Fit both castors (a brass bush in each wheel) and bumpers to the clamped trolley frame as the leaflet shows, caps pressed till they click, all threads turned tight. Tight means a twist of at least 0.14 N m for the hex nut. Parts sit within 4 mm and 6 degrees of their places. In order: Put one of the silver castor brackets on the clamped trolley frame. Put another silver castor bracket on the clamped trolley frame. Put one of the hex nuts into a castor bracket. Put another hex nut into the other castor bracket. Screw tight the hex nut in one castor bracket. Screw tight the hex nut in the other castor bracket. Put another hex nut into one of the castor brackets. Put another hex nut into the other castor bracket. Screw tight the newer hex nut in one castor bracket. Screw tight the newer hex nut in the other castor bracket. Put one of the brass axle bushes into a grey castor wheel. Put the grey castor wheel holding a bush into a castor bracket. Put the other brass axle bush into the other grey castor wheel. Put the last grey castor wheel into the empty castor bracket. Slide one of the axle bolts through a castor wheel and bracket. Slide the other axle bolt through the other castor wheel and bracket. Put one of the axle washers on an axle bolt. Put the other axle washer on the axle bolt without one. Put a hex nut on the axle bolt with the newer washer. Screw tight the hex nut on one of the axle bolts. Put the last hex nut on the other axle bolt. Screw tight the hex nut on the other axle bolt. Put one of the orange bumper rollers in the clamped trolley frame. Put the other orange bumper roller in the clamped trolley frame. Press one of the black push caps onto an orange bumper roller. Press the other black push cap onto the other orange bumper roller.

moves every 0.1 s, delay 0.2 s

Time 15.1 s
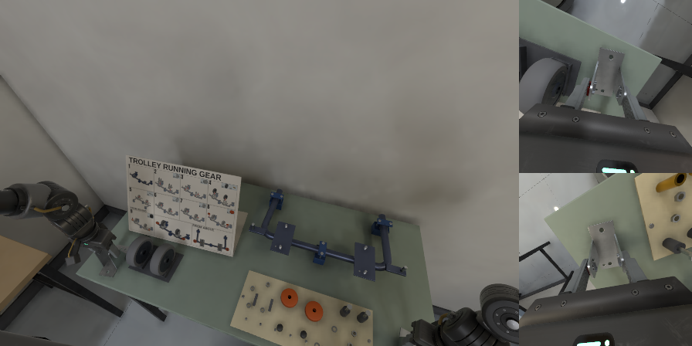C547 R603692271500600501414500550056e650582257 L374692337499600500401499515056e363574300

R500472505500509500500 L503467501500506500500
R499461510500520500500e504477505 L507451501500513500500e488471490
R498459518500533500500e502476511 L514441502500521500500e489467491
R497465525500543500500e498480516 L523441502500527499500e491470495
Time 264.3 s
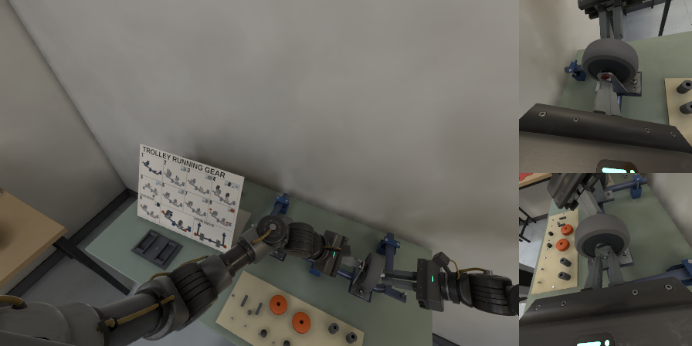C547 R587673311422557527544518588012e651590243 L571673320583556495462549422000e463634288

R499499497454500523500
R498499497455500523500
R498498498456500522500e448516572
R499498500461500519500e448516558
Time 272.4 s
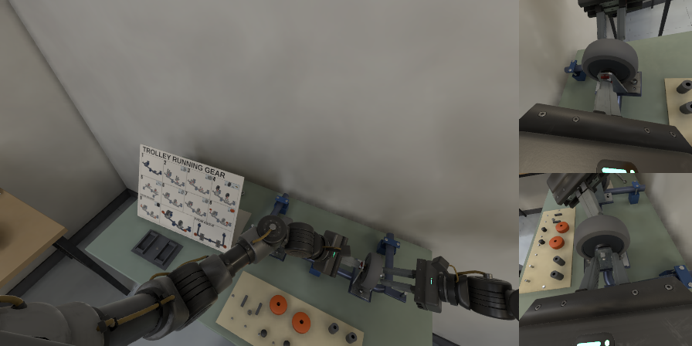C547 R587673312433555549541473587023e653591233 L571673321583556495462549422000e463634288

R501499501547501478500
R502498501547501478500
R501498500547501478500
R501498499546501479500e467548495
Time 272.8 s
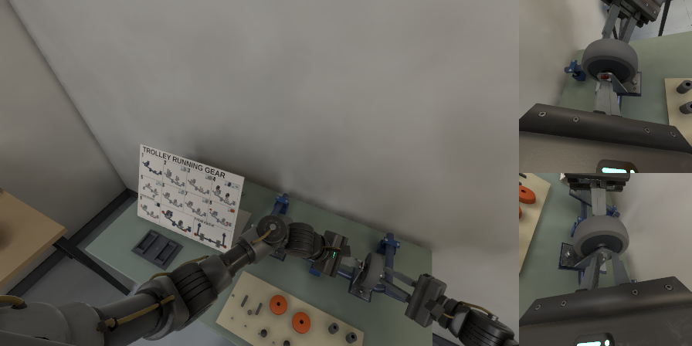C547 R588672313446532578524417551023e648602226 L571673321583556495462549422000e463634288

R500498499541501481500
R499498499533501485500
R499500498520501491500
R499500498
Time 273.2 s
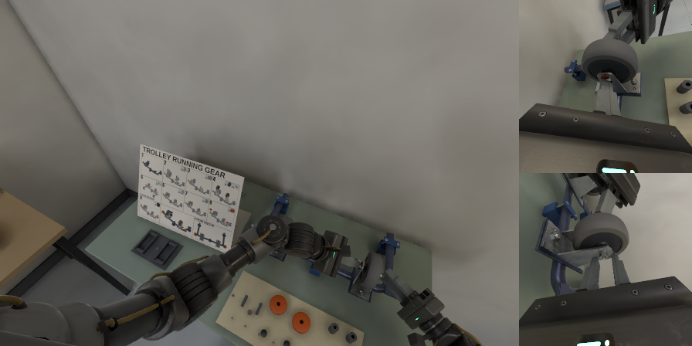C547 R588671313451498587498400497023e636618225 L571673321583556495462549422000e463634288

hold
hold
hold
R500500500500500500477
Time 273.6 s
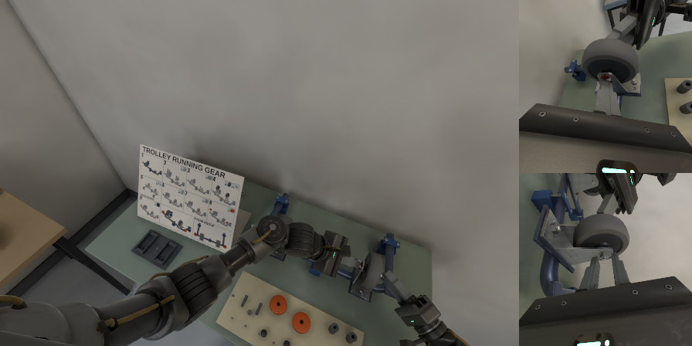C547 R588671313451490587493401485023e633621225 L571673321583556495462549422000e463634288

hold
hold
hold
hold
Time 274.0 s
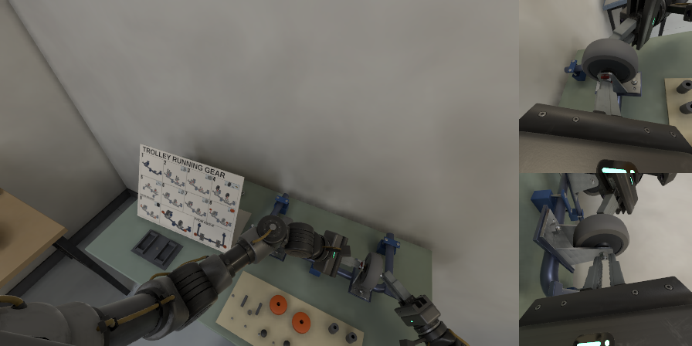C547 R588671313451490587493401485012e633621225 L571673321583556495462549422000e463634288

hold
R500500500497500502500
R500501500489500506500
R500502500477500511500
R500503500466500516500
R500503500458500520500
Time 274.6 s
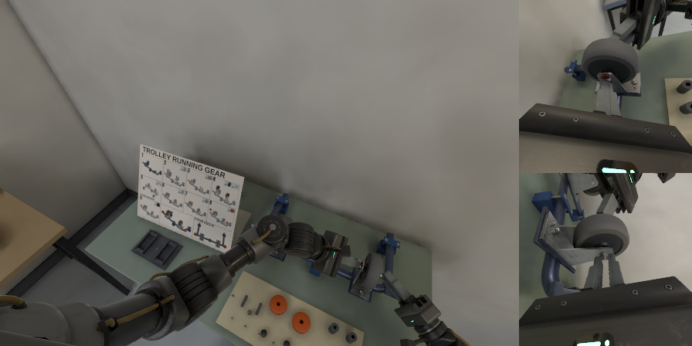C547 R588671313452496587498400494012e637617224 L571673321583556495462549422000e463634288

R499503499455499522500
R499502499455499522500e526456514
R499502498455499522500
R499502498454499522500
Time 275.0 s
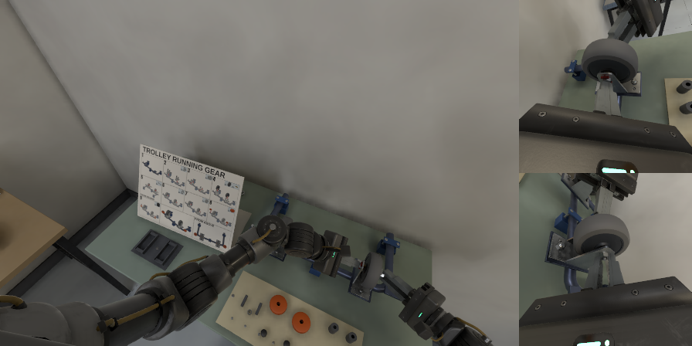C547 R588672313448530580524415547012e649600227 L571673321583556495462549422000e463634289

R499501498454499522500
R499501497454499522500
R499500497454500523500
R499500497453500523500
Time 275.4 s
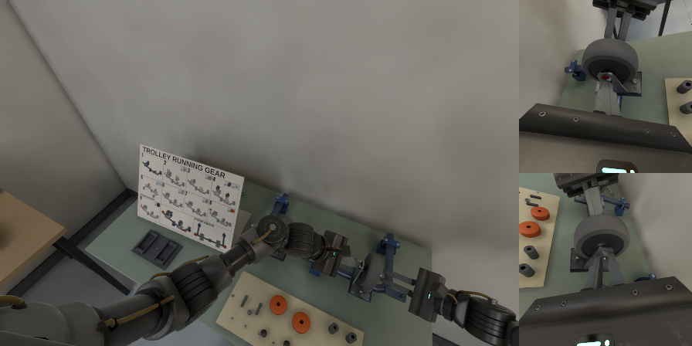C547 R587673312435554553542467585012e653591235 L571673321583556495462549422000e463634288

R499500497454499523500
R499500498454499523500
R499500497454500523500
R499499497455500522500e464512566
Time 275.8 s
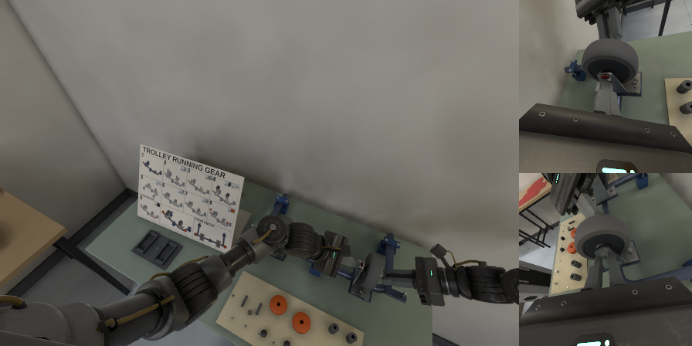C547 R587673311417553518541536584012e648594251 L572673320583556495462549422000e463634288

R499499498457500521500
R499499499460500519500e448514564
R500499501466501515500
R500499501474500512500
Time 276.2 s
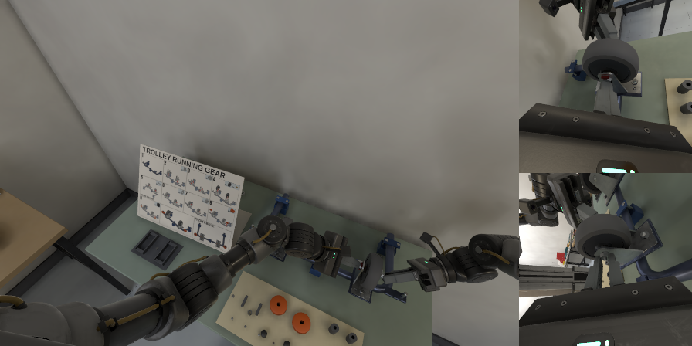C547 R587672309404528491521587545012e631599276 L572673320583556495462549422000e463634288

R500499501484500507500
R501500501494500503511
hold
hold
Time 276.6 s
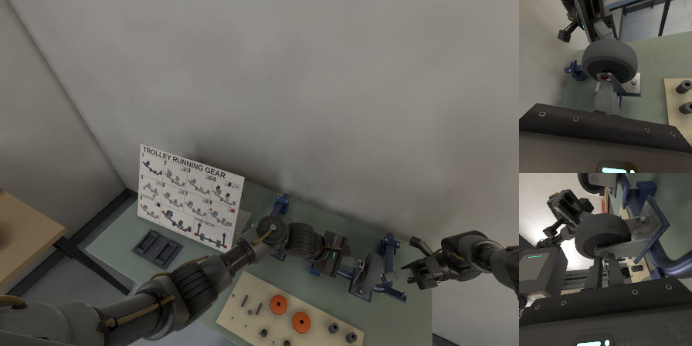C547 R587672310402511485508598516012e621605283 L572673321583556495462549422000e463634288

hold
R499500500502500500500
R499501500510500496500
R500502500519500491500
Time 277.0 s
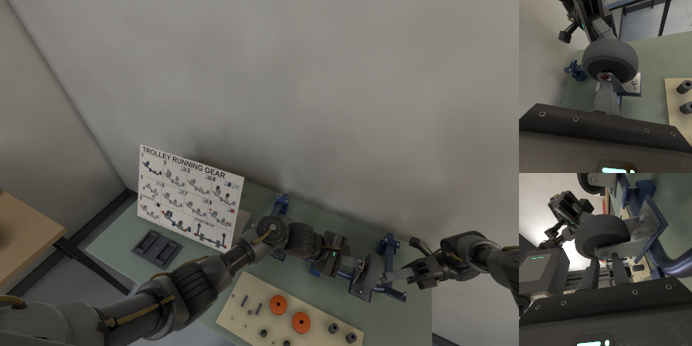C547 R587672310402510486508598516023e621605283 L571673320583556495462549422000e463634288

R501502499530500485500e545478467
R501502498537500482500
R502501500543499479500
R504501502545500477500e544486430
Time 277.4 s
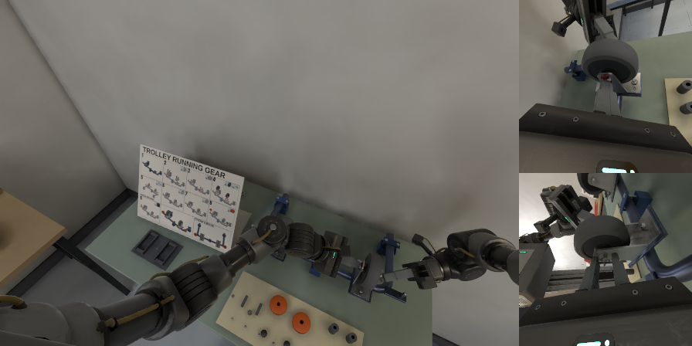C547 R586673310404527491521588543023e635598271 L572673320583556495462549422000e463634288

R503500504546501477500e534485436
R502499504546501478500e526485443
R502499504547501478500e518488450
R502500503546501478500e512493456
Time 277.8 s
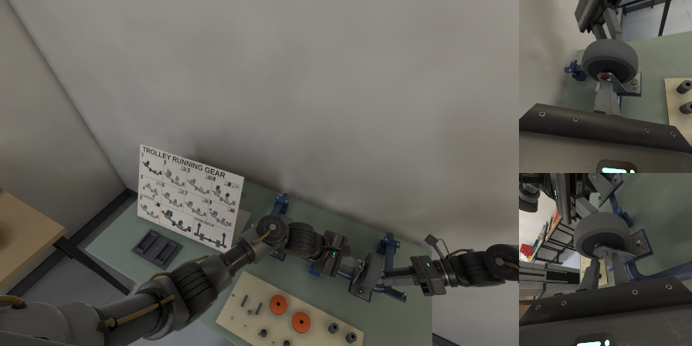C547 R587673311416553515540539583023e649593248 L571673321583556495462549422000e463634289

R502499502546501478500
R501499502547501478500
R501499501547501478500
R501499501546501478500
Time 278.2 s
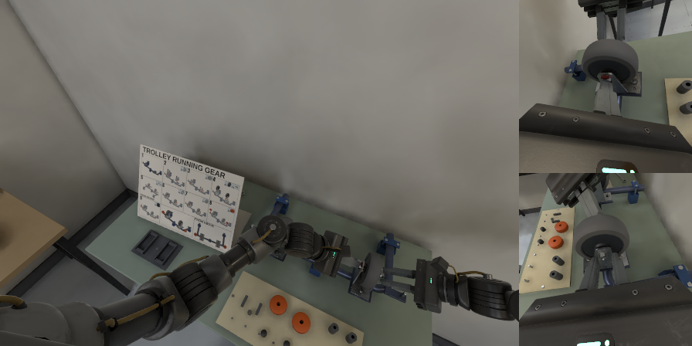C547 R587673312433555550541472586023e652592232 L571673321583556495462549422000e463634288

R501499501546501478500e485531484
R501499500547501478500
R501498500547501478500
R500498499546501478500
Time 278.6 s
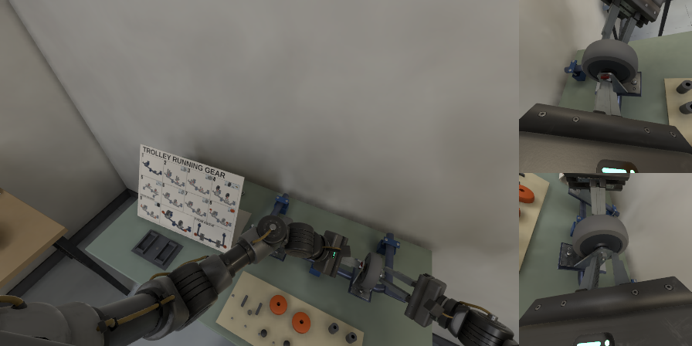C547 R588672313447533578524417551023e647602226 L571673321583556495462549422000e463634288

R499498499541501481500
R499499497533500485500
R499499498521500491500
R499500499509500496500
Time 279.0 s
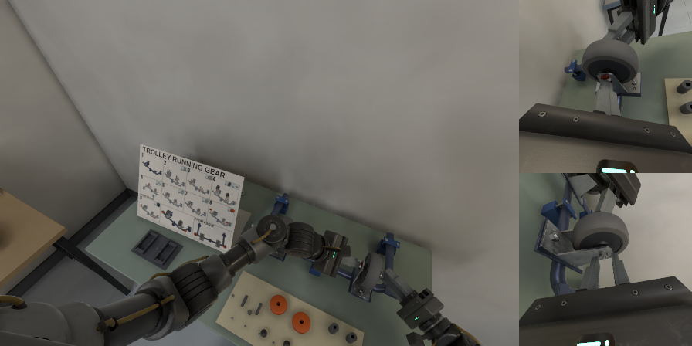C547 R588671314452498588498400497023e635619224 L571673321583556495462549422000e463634288

hold
hold
R500500499
hold
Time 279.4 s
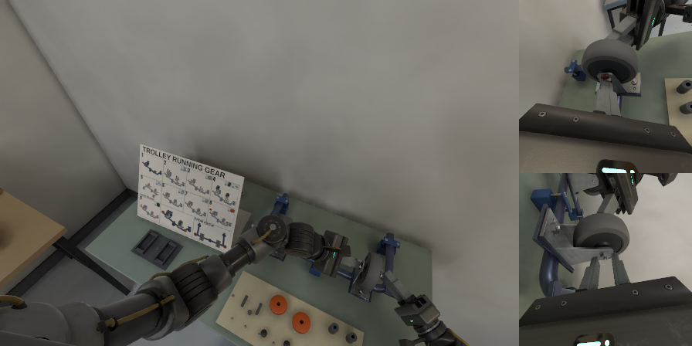C547 R588671313451490587493402484023e633621224 L571673321583556495462549422000e463634288

hold
R501500500500500500477
hold
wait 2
R500501500497500501500
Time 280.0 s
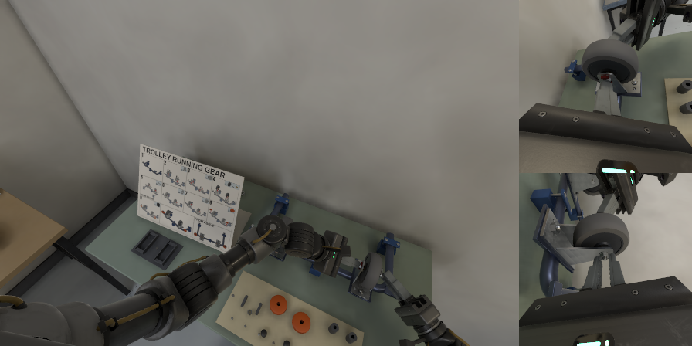C547 R588671313451490587493402484012e633621224 L571673321583556495462549422000e463634288

R500501500489500505500
R500502500478500510500
R500502500468500515500
R500503499461500519500
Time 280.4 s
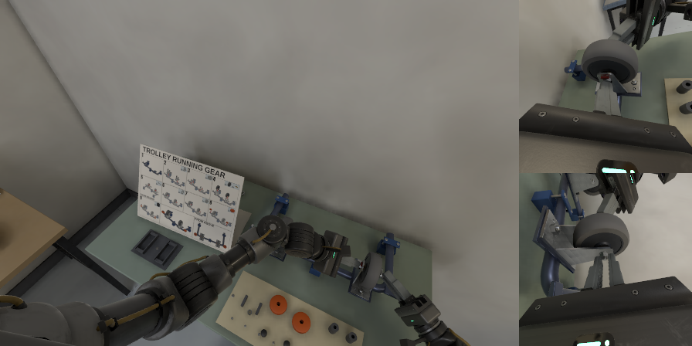C547 R588671313452495587497400493012e637617223 L571673321583556495462549422000e463634289

R499503499459500521500e529458508
R499502498459500521500
R499502498459500521500
R499501498458500521500
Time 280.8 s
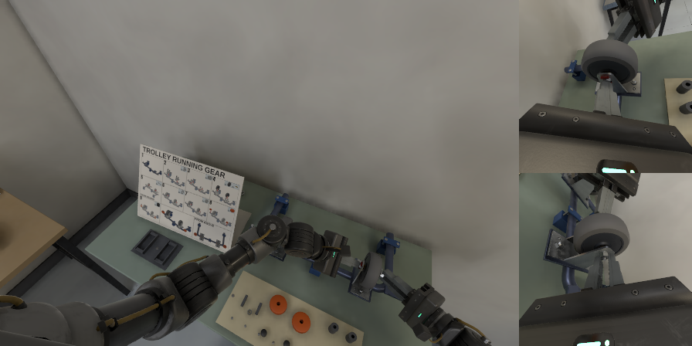C547 R588672313449527582520412542012e648601226 L571673321583556495462549422000e463634289

R499501498458501521500
R499501498458501521500
R499500498458501521500
R499500498458501521500
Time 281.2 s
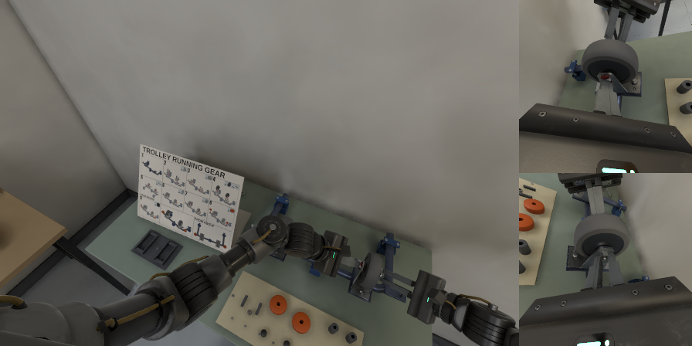C547 R588673312438552558539456581012e652592232 L571673321583556495462549422000e463634288

R499499498458501521500
R499499498460501520500
R499498499467501517500
R499498500476501512500
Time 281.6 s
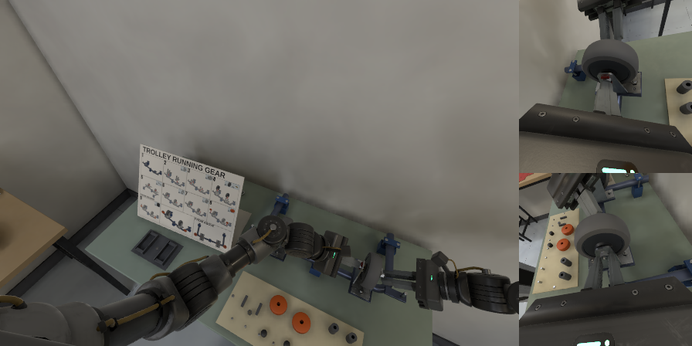C547 R587673311422557527543517588012e650592244 L572673320583556495462549422000e463634288

R500498501488501507500
hold
R500498502500500502500
hold
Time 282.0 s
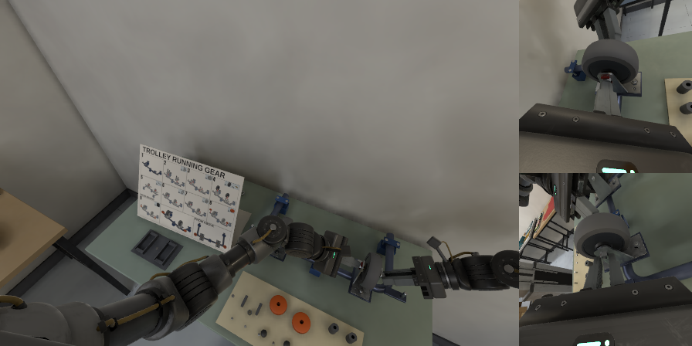C547 R587673310415552512540546579013e648594251 L571673320583556495462549422000e463634288

hold
hold
R500498502500500501511 L497496499
L491491499501500499500
L477479503505500497500
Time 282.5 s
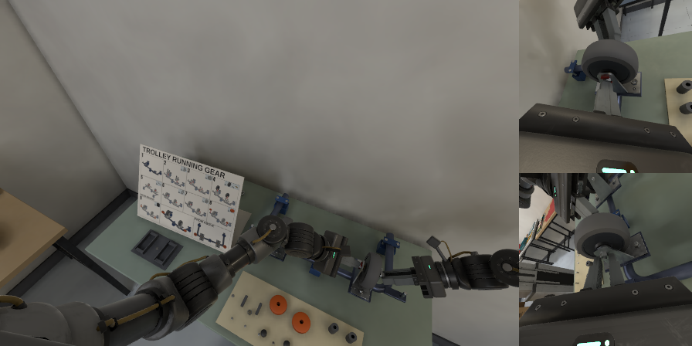C547 R587673310415552512540547579013e647594251 L571673320583556495461549422000e463634288

R501498501 L464469508510500494500
R501495502 L455462515515500490500
R504489502502499500500 L453461519519500488500
R506479499509497501500e510484492 L452465523521501487500
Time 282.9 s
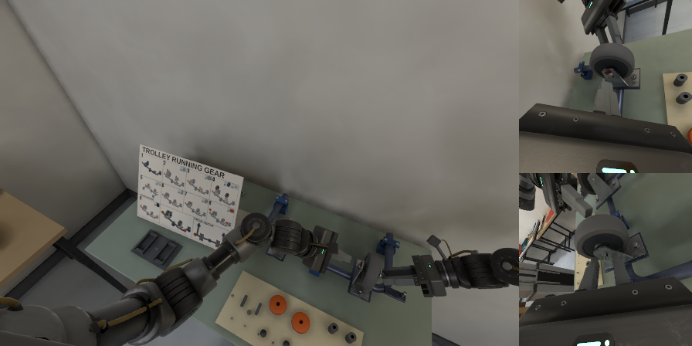C547 R587672311415551512539547579024e647594252 L559662323586550501466561428000e450639286

R506473492518493501500e514480482 L451469526522501487500
R497477480530489502500 L449476529520500488500e449499497
R486485471538487502500 L447483529517500490500e452496499
R477494464542486501500 L445494530512500493500
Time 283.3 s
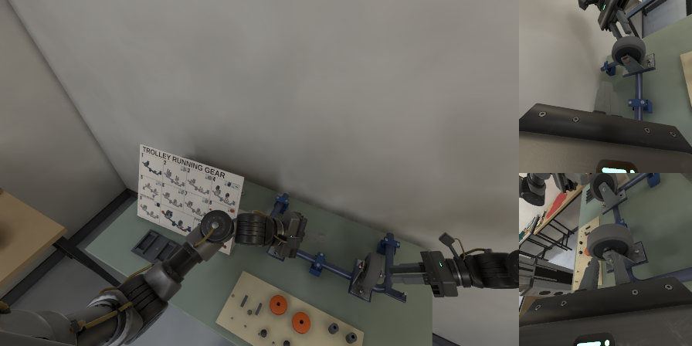C547 R588664308413547516532529590024e652588245 L540650333593534512477583449000e430640284

R472497464543487499500 L445503531507500496500
R469500466543488498500 L447515530501499500500
R468502468542490497500 L451526528497499503500
R467504471541491496500 L458538523493499506500
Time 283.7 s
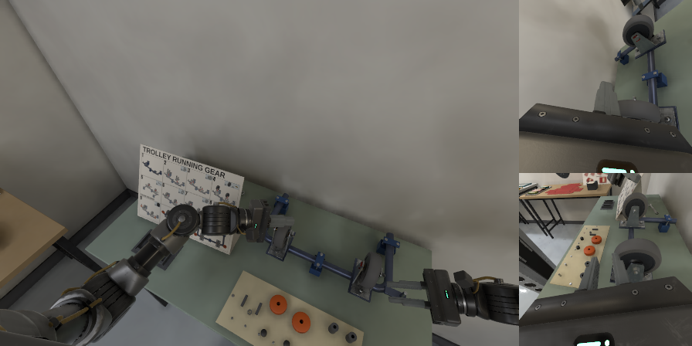C547 R578662295410536523514473595024e654588234 L519650345595527516482589458000e415637285

R465505473540491494500 L467546518491500507500
R463506475540491492500 L483545509492500506500
R463507478539492491500 L497536502495500504500
R462508481537493489500 L504521498
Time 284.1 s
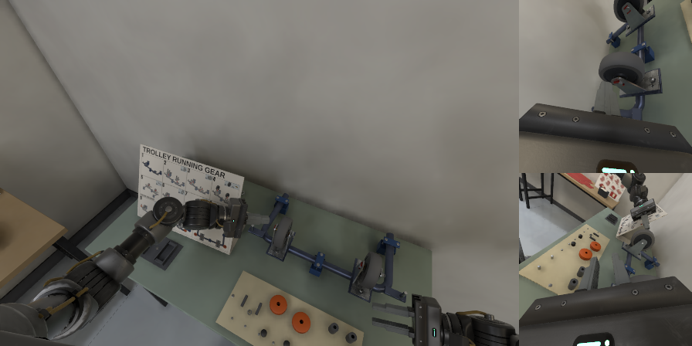C547 R565664284409529530499426568024e653592229 L506666352593535513476583450000e411633290

R461509484536493487500
R459509488534493485500e488522504
R459510491533492483500e486523509 L500500500
R458511496531491481500
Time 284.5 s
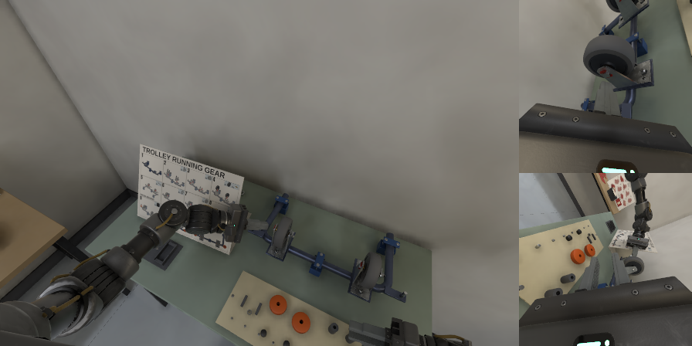C547 R549667278410528534480405524024e648600229 L507671351592537513474582448000e412634290

R458512498530491480500
R457513502528490478500 L500500500
R458514503526489477500
R457514508525487475500
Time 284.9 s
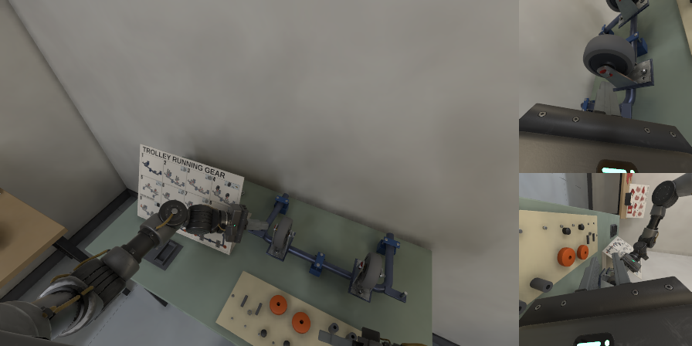C547 R533672276415537537455413482024e641611233 L507672351592537513474582448000e413634290

R457515511523485474500
R457516515521483473500
R458517517520482472500
R458519521518480472500e453520552
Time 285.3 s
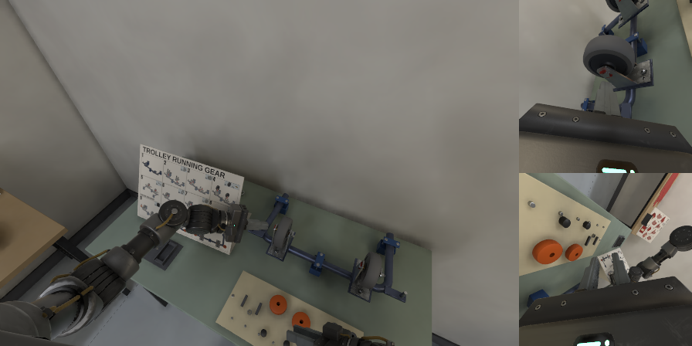C547 R516678281423553535437444447024e629622243 L507672351592537513474582448000e413634290

R459521523516479472500e447513561
R460523527514476472500e442504569
R464525527512476473500
R473526525508481479500
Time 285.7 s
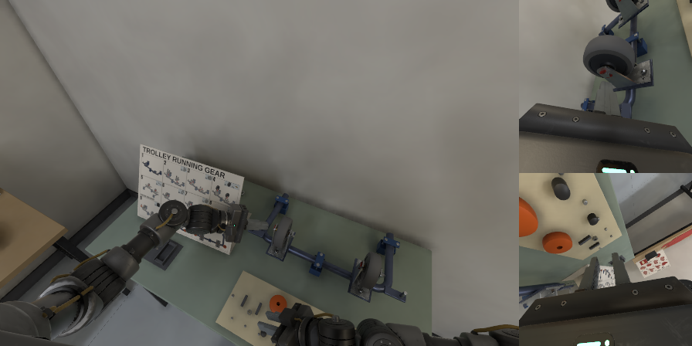C547 R499686289437572529442483420024e609629265 L507672351592537513474582448000e412634290

R483525517504489487500
R492516508501495494500
hold
hold
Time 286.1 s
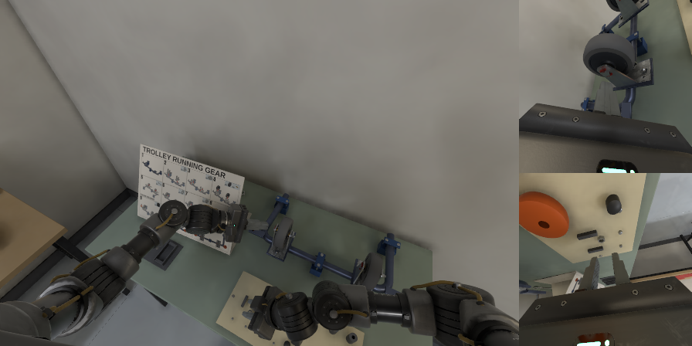C547 R491696297448582525457500410024e593628278 L507672351592537513474582448000e413634290

hold
hold
R500509500 L505501502
R501518500500500501500 L511502503501500500500
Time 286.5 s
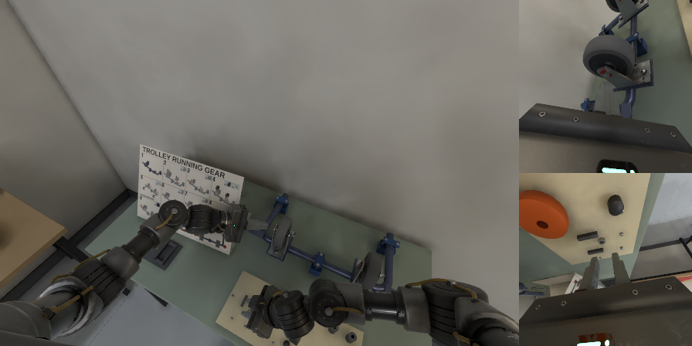C547 R491696297449582525457500410024e593628278 L507672351592537513474582448000e413634290

R502521499 L513502502
R502516500 L510502499
R500511500 L506501498
R500508500 L504500497
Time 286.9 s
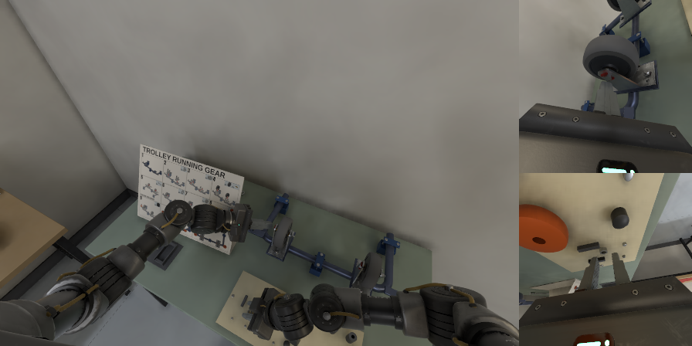C547 R491702297448582525457500410024e591629276 L511672352592537513474582449000e415634291

hold
hold
hold
R500502500500500500476
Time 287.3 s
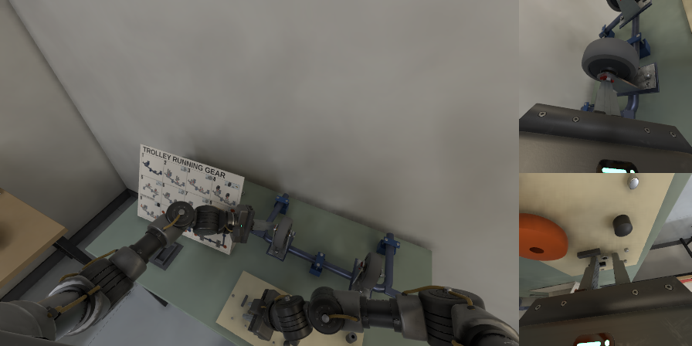C547 R492704297448582525457500410024e592630276 L512672352592537513474582449000e416635291

L502500499
hold
hold
hold
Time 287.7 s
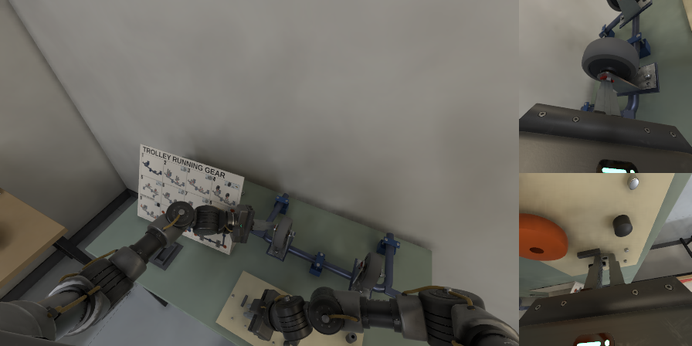C547 R492704297448581525457500410012e592630276 L512672352592537514474582449000e416635291

hold
hold
hold
hold
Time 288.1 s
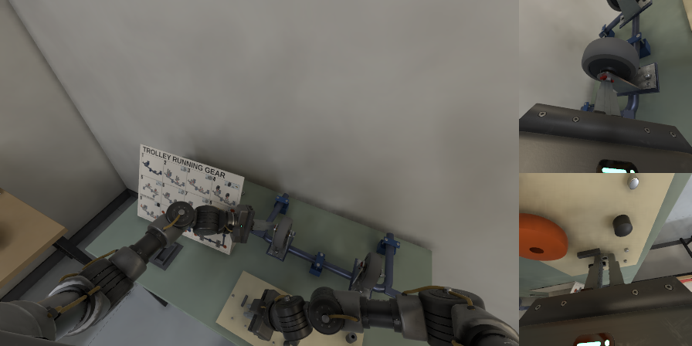C547 R492704297448581525457500410012e592630276 L512672352592537514474582449000e416635290

hold
hold
hold
hold
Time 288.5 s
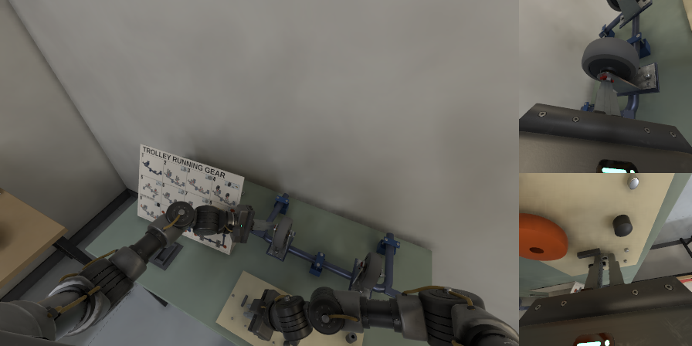C547 R492704297448581525457500410012e592630276 L512672352592537514474582449000e416635290

hold
hold
hold
hold
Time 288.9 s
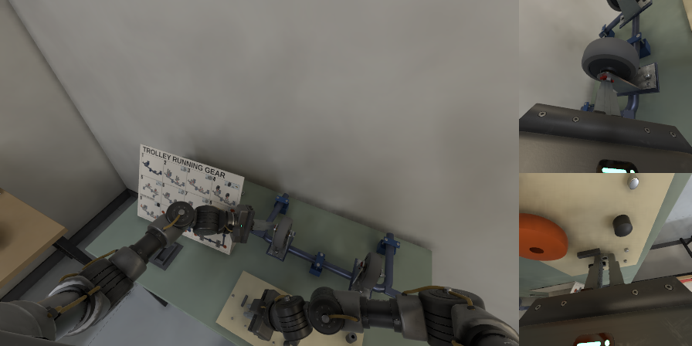C547 R492704297448581525457500410012e592630276 L512672352592537514474582449000e416635290

hold
hold
hold
hold
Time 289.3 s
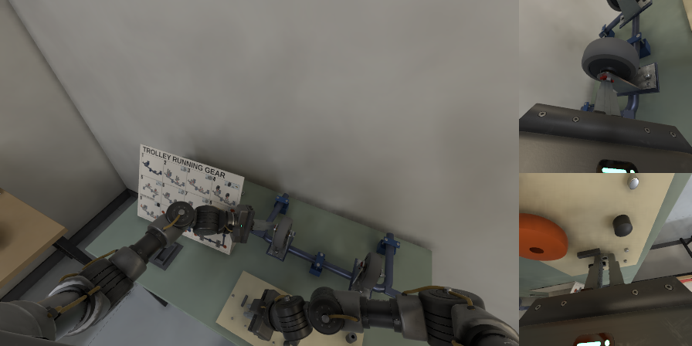C547 R492704297448581525457500410012e592630276 L512672352592537514474582449000e416635290

hold
hold
hold
hold
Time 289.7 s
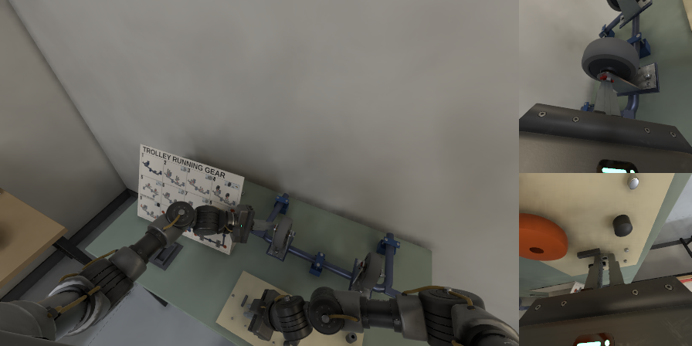C547 R492704297448581525457500410012e592630276 L512672352592537514474582449000e416635290

hold
R500496500
R501488501499501501500
R505471506499511506500
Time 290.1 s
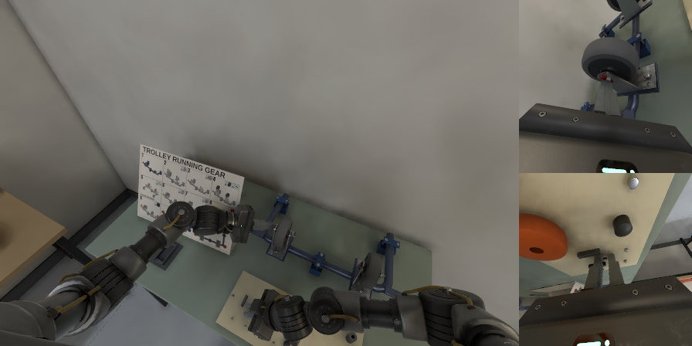C547 R492704297448582525457500410012e592630276 L512672352592537514474582449000e416635290

R511459511498522512500 L502499499500500500500
R516458515497531519500
R520464519497535524500
R523472522496537528500
